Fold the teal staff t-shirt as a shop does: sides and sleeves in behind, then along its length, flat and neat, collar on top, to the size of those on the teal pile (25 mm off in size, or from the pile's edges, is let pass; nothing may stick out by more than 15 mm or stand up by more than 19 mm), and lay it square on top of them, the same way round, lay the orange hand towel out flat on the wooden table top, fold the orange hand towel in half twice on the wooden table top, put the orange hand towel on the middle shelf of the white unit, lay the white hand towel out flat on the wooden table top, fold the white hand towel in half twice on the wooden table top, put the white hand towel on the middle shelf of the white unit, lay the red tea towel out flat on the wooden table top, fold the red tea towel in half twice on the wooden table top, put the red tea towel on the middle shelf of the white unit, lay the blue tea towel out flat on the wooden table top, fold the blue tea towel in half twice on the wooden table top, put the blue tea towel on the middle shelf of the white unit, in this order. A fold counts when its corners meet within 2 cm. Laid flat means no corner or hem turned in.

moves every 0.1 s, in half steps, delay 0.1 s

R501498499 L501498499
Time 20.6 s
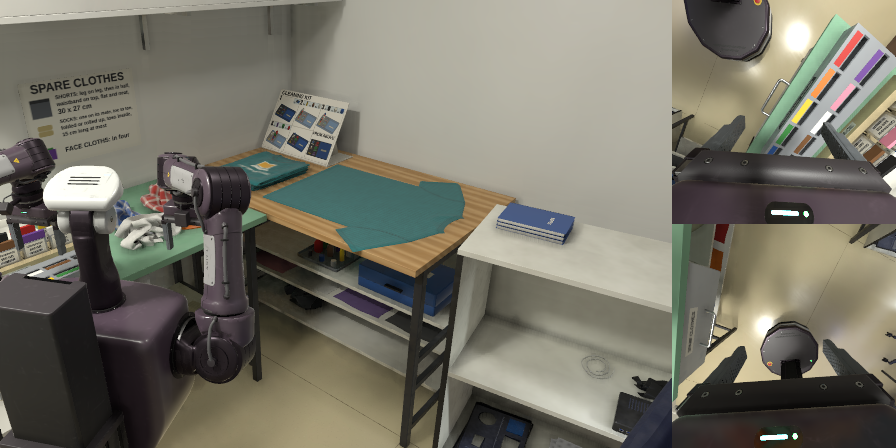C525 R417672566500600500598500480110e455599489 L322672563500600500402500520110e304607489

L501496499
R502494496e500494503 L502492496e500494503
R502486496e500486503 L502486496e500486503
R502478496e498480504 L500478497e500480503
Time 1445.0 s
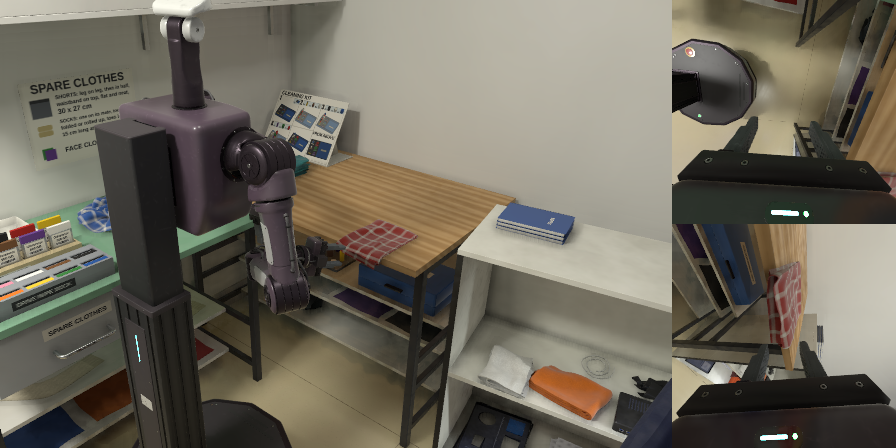C525 R514706627576532556526405520044e480673519 L457701647503600507559492580082e400604681

R489468470486492518500 L506480495493504504509e503488500
R489468470488492519500e509488484 L506480495493504504500e504482499
R490472471488492519500e519482470 L506480495493502504505e506480498
R493476477491492514500 L504484496494502502500
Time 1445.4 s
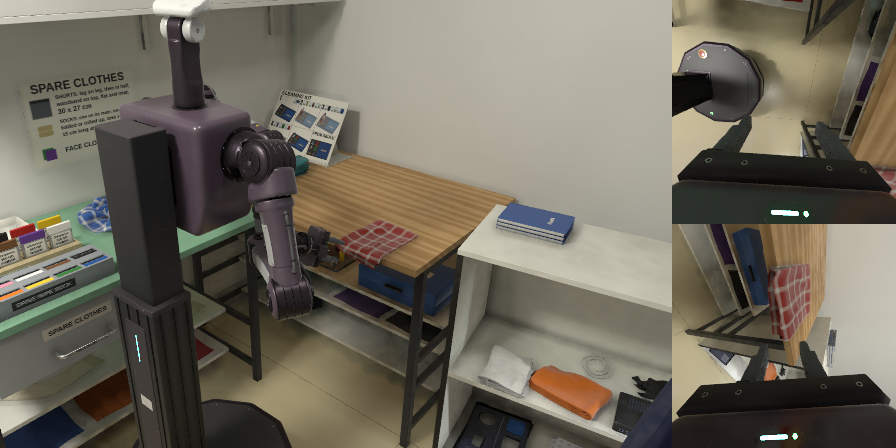C525 R512700622568547556536412530044e484670510 L459698647501600503562497579096e401600681

R495484486494496508500 L503490497
hold
hold
hold
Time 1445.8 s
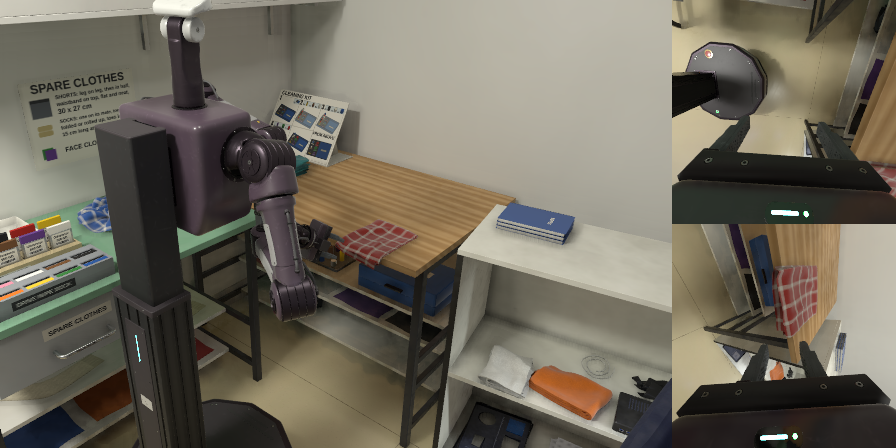C525 R511698619564553556540415535044e485669509 L460696646500600500562499578096e401600681

R499498499 L499498499
hold
hold
R499498499
hold
R499498499
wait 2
R499498499 B502499499
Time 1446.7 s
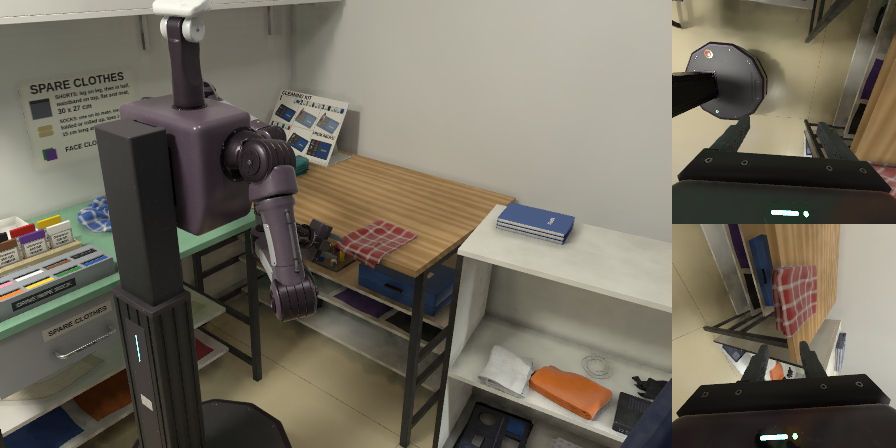C525 R512697619564553556540415535044e485669509 L460696646500600501562499578096e401600681

B510497495
L500500500499500501500 B521494489
B531491484
B539488480
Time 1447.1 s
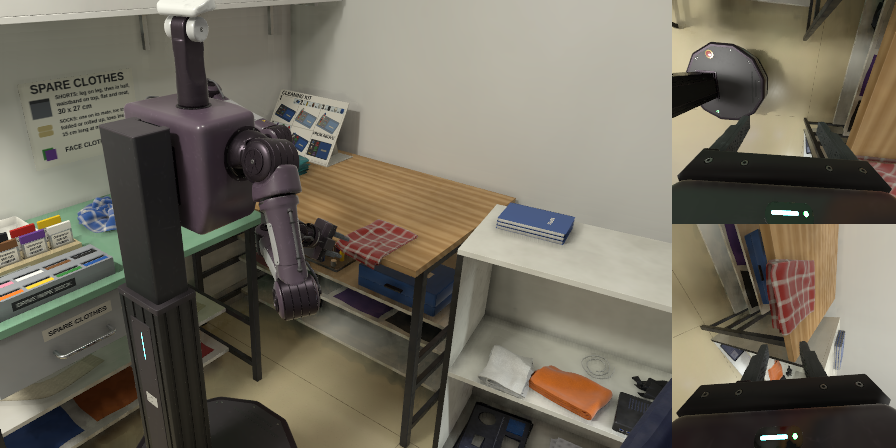C525 R522697622566553554541415533044e490669512 L471696651500600500565500576096e412600686

B545486477
B548485476
B547485477
B543487478
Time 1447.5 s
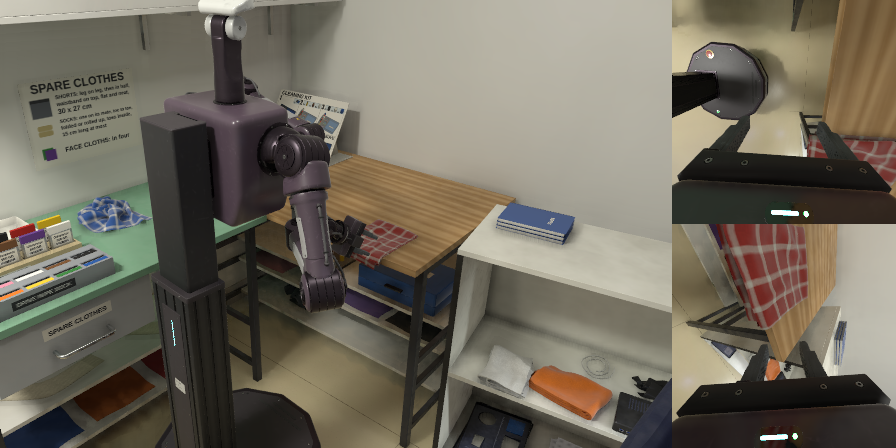C525 R542697626569553549543415531044e505669518 L493696658500600500570500572096e438600698

B536489481
B526492486
B516495492
hold
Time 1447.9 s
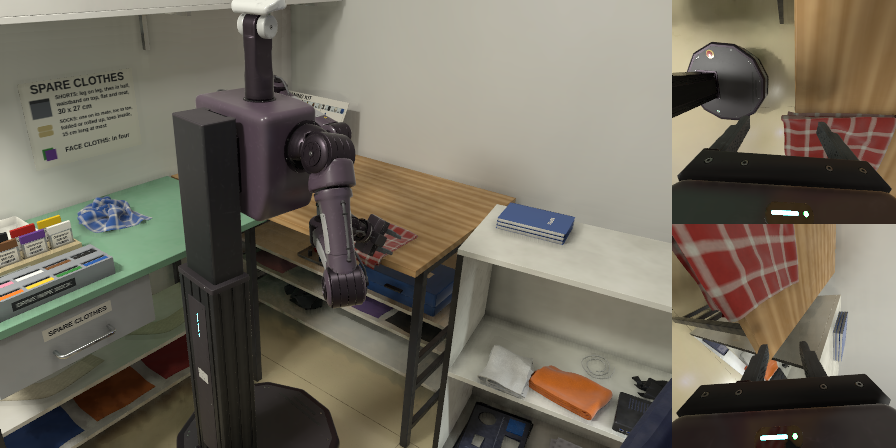C525 R556698627571553546545415529044e513669521 L509696661499600500573501568096e455600704

hold
hold
hold
hold
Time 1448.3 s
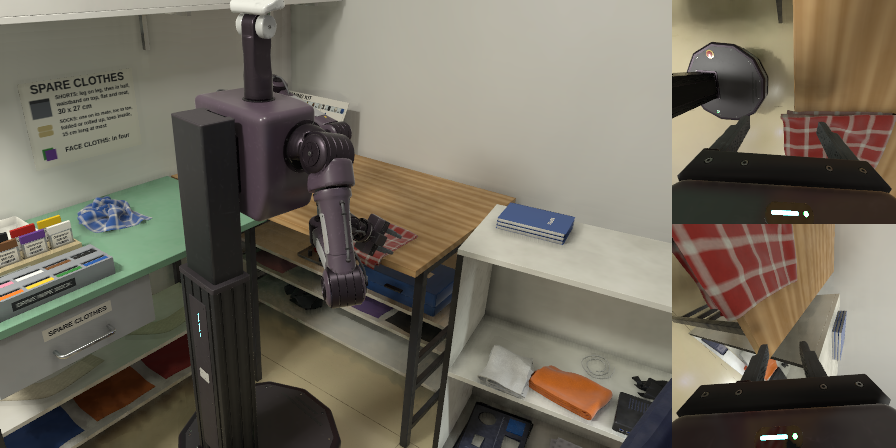C525 R555697627571553546544415529044e513669521 L508696661500600500573500568096e455600704

hold
hold
hold
hold
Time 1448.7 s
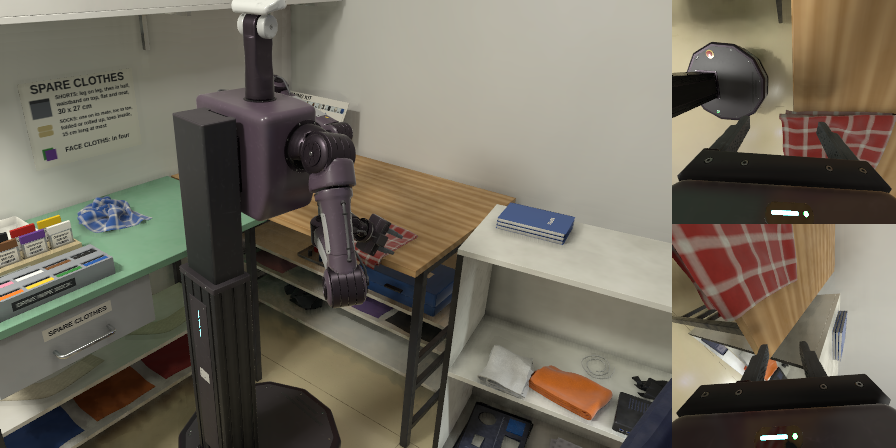C525 R556697627571553546544415529044e513669521 L508696661500600500573500568096e455600704

hold
R499498499 L515500502500498500500
R497498497499498501500 L534502505
R495496494 L553506506500496500500
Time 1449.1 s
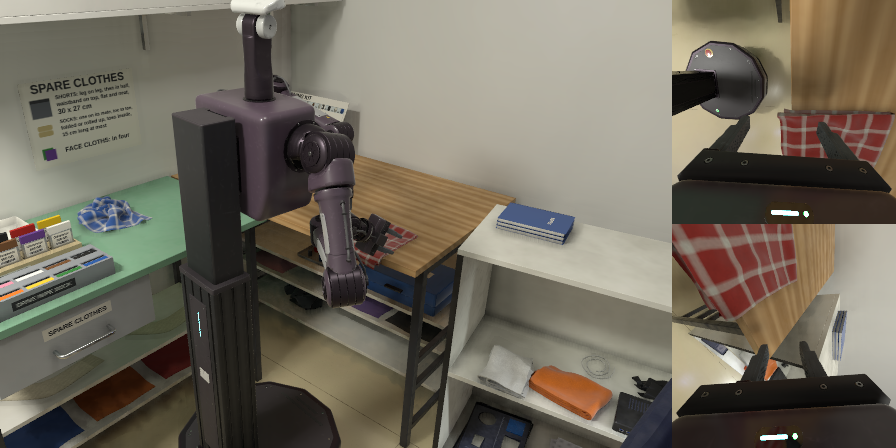C525 R555697627571553546544415529044e513669521 L512696662500600500572500569096e457600703

R493496493499496501500 L566508508500494500500
R492496491499496501500 L566508508500492500500e547502472
R491496492500496503500 L563510508501492499500e547486472
R489496494500496503500 L560510508500494497500e544486469
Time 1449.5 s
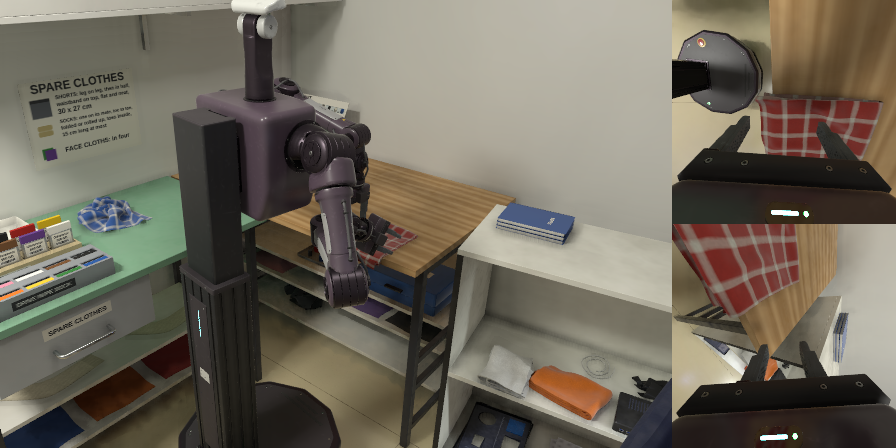C525 R554696625568555548545416531044e514667519 L528699664500600500568500573096e468600697

R492496494499496501500 L555510508501494499500e540504470
R490496495499496501500 L549512507501494499500e536512471
R492494497499496501500 L548512506499492499500
R489494497499496501500 L544512504499492499500
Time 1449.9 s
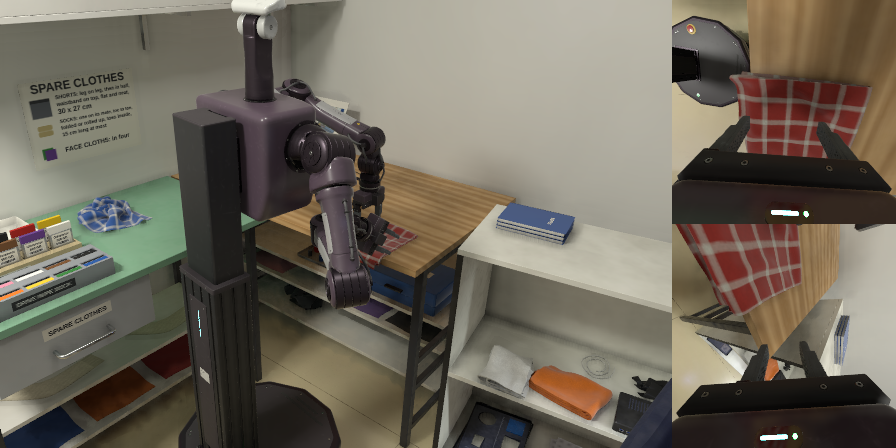C525 R552696624566556549545417534044e515666517 L540702666500600499564501577096e476601691

R489496497499496501500 L538514501501494499500
R485494498497496503500 L535516501
R480494502498494504500 L533518501
R476494506498492504500 L530520500
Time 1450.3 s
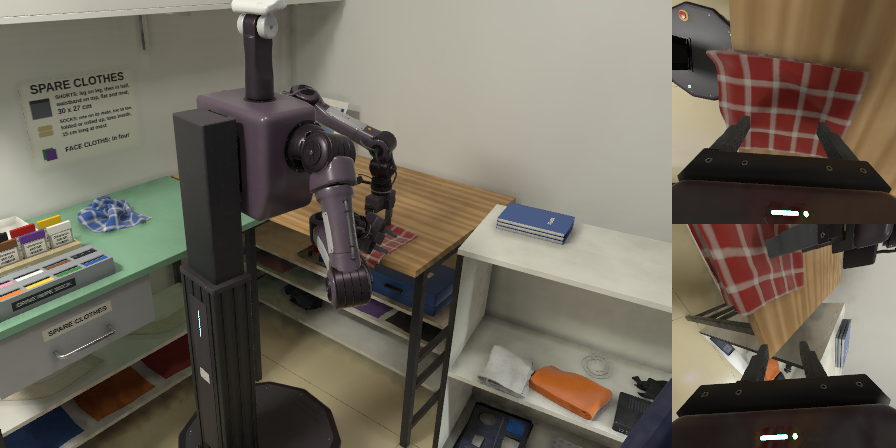C525 R550695624563558551546419536044e515665515 L547705666500600500563500578096e482605684

R477494507496494504500 L527520500
R481496506497496503500 L518520500
R487498503499496501500 L508518501
R493498501499496501500 L501514501
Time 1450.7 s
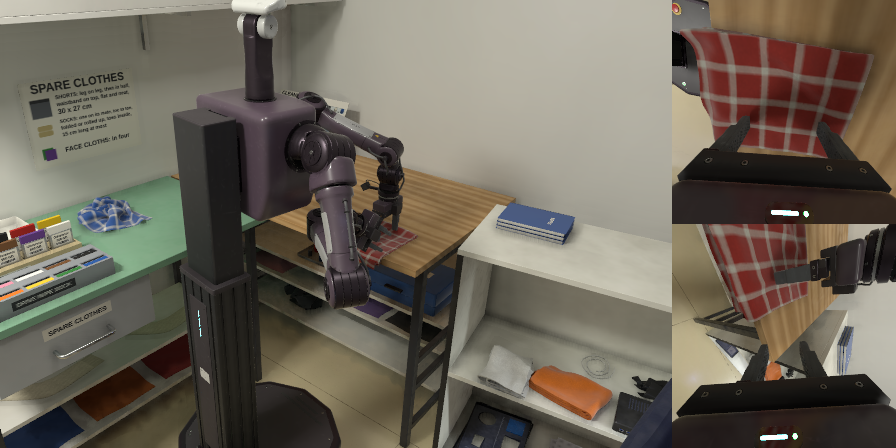C525 R546694625560561552546421540044e514666516 L552710666500600500562500578096e486608679

L499512499
L497512500
L497510500
L497508500
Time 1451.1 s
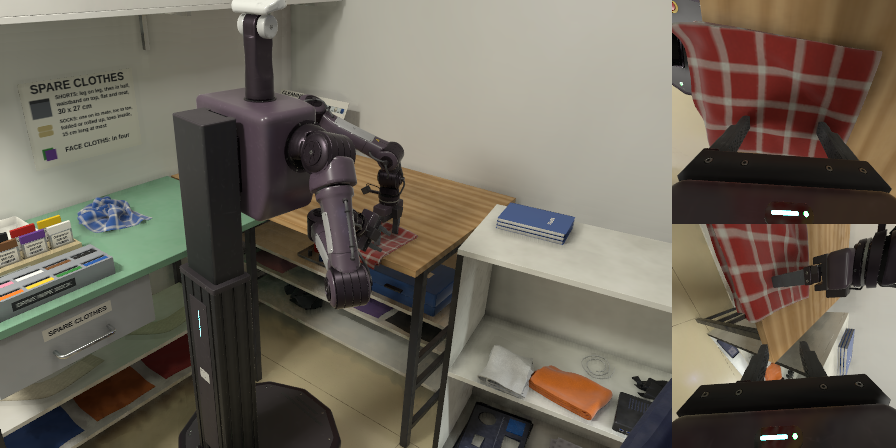C525 R546694625559561552546421541044e515665516 L552713666500600500563500578096e486610678

L497504500
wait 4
L496500501
R496500501
L496498501
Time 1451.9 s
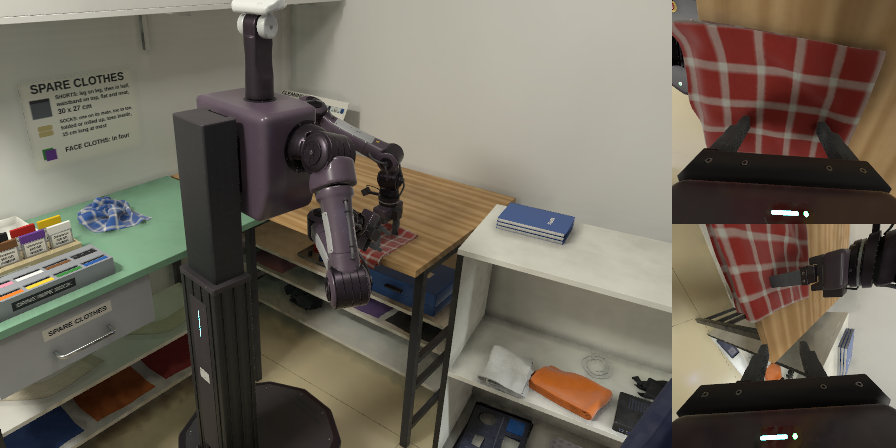C525 R546694626559561552546421541044e515666516 L552714666500600500563500578096e486611678

hold
hold
hold
R496498504 L498500507
R494500505499500501500 L499500514
